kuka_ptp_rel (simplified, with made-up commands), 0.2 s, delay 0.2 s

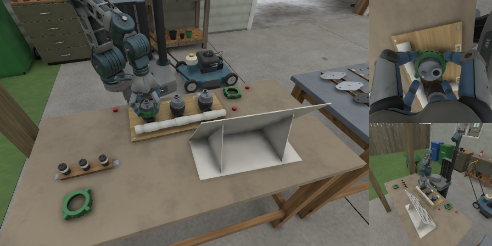R joints 48 -83 -15 139 0 56 -88, 356 6 105, 0 0 -100, -55 84 0, 93, tips 0 -56 157, 56 0 157, 0 56 157, -56 0 158. Torso joints 584. Base. Camera 1021 -12 647, -67 19 -72, 28 96 -1

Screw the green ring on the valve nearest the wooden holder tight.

PTP_REL {A1 -0.08, A2 0.12, A3 0.69, A4 0.47, A5 -0.10, A6 -1.06, A7 -3.10}
